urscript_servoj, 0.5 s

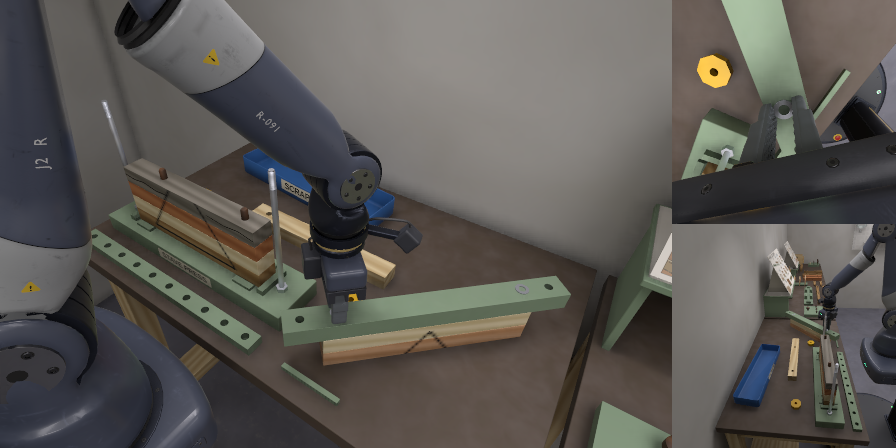R joints 26 24 115 0 41 17, 348 -143 902, 0 0 -100, -69 -72 0, 18. Torso joints 499. Base. Camera 26 -363 1363, 64 45 -62, 58 -81 2
servoj([0.4596, 0.4232, 1.9984, -0.0031, 0.7181, 0.3032])
rq_move(213)
set_torso([0.499])
set_base([0.000, 0.000, 0.0000])

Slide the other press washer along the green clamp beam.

servoj([0.4594, 0.4193, 2.0069, -0.0021, 0.7046, 0.3028])
rq_move(185)
set_base([0.000, 0.000, 0.0001])
